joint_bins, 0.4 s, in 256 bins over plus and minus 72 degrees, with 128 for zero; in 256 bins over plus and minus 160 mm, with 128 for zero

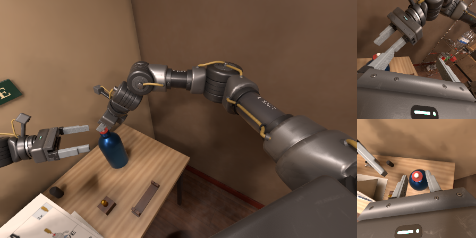R joints 84 11 -85 85 -51 -16 -82, 629 77 286, 37 56 -74, 84 -55 1, 46. L joints 54 48 -53 101 -43 30 -110, 530 125 338, 3 -98 -21, -97 -8 24, 110. Torso joints 783. Base. Camera 125 -31 741, 65 -27 -71, -39 -92 0

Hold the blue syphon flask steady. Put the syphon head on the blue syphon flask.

116 141 128 144 147 118 118 200 141 134 120 127 103 118 148 195 128 128 128 128
